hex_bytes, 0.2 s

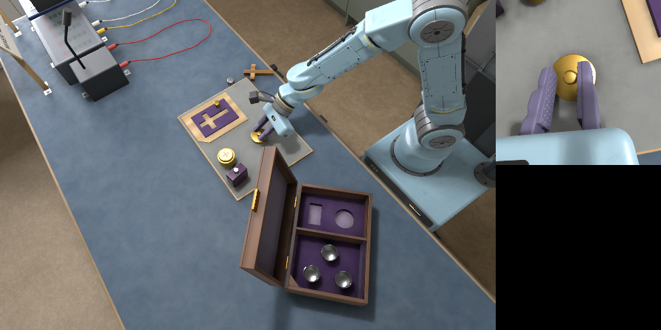R -32 853 540, -67 67 -33, -42 2 91, 22. Camera 890, -7 89 45, 100 7 0

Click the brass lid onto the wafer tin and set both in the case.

7F57FA812800800800B09
